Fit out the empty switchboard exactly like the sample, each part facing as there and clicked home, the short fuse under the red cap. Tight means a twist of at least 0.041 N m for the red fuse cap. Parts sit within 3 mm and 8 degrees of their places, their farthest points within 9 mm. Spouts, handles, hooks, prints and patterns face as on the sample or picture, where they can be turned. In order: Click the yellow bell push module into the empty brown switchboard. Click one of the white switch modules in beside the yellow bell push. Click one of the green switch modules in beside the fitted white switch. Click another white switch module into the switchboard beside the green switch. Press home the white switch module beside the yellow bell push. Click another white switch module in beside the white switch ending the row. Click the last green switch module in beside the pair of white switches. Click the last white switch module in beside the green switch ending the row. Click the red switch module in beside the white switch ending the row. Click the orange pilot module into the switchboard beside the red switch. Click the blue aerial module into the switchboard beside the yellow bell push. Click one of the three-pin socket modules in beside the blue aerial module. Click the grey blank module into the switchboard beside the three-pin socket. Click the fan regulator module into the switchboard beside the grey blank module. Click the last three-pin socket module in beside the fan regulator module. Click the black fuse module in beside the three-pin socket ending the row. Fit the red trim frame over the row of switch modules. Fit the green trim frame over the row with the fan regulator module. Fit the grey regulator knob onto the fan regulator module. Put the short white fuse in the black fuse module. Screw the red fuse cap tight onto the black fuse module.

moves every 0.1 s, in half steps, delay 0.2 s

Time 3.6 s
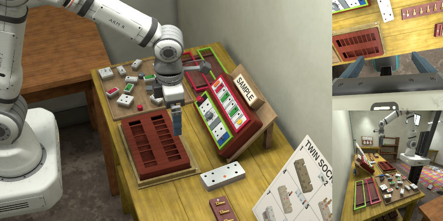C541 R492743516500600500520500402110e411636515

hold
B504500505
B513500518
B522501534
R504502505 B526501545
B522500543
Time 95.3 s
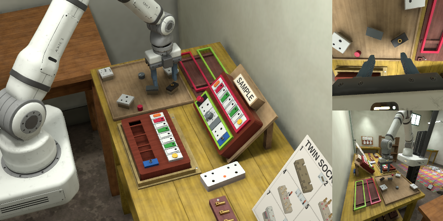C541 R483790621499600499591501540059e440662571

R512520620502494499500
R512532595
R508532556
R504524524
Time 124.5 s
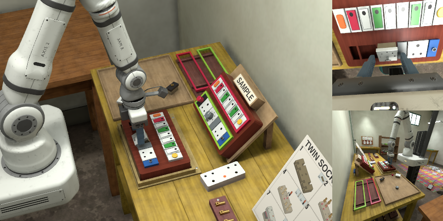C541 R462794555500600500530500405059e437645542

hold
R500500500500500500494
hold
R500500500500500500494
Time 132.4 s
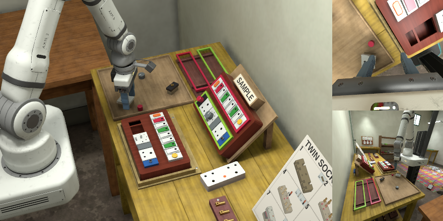C541 R453791596500600499477499403059e427648561

R485532549501518502500
R494524521
hold
R500504500502500499500
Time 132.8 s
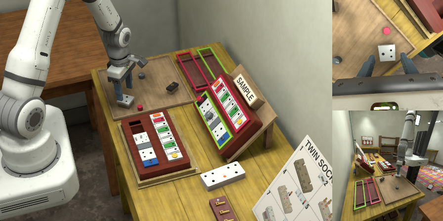C541 R448796611499600499460499409059e425654572

R500500500
hold
hold
R500512500
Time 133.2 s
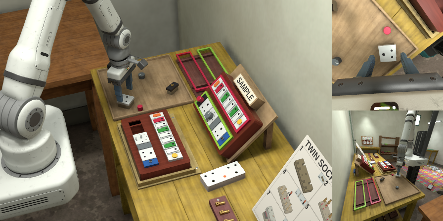C541 R448797611500600500459500409059e426655573

R500522500
R500526500
R500522500
R500516500
R500510500500500500460
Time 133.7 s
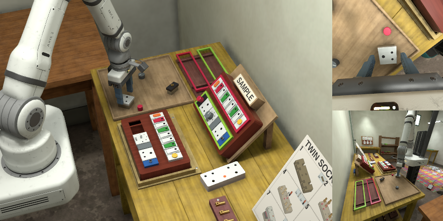C541 R449800611500600500459500409059e427657575

R500504500500500500460
R500500500500500500460
R500500500500500500460
R500500500500500500460
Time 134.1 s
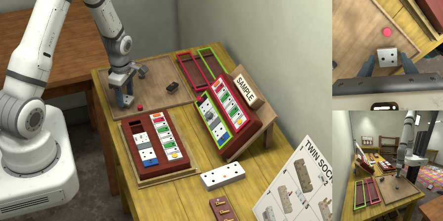C541 R448803611500600500459500409056e428659577

R499500498500500500490
R500498500500500500490
R500488500500500500490
R500470500
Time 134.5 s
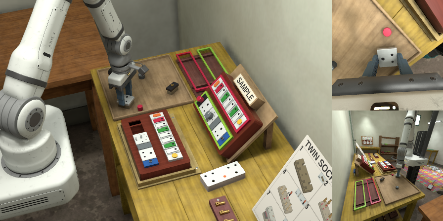C541 R448803610500600500459500409042e428659577

R499440498
R501416496500502500500
R507420477500512500500
R515444449500528500500
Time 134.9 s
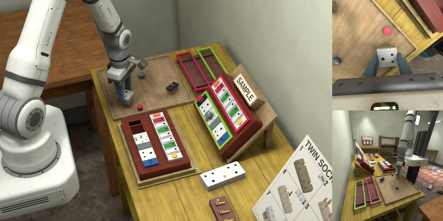C541 R449795611500600500459500409042e426655573

R528474411500550500500
R537490381498568501500
R541500362498578501500
R540502360498578501500
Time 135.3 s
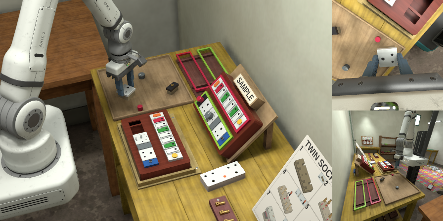C541 R452785598500600501439500421042e423646561

R536512379499568498500
R530518404499554498500
R517522444497534499500
R508518474
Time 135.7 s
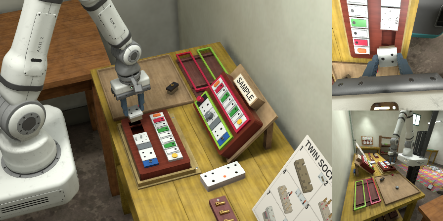C541 R459786572500600501408500460042e427643548

hold
R500502500500500500500
hold
hold
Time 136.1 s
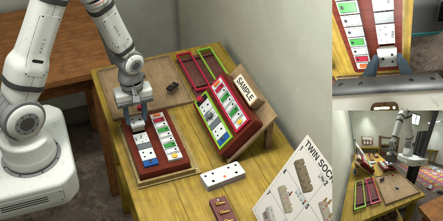C541 R461789567500600500405500470042e431644546

R500508500
R501516502
R501518502
R501516502
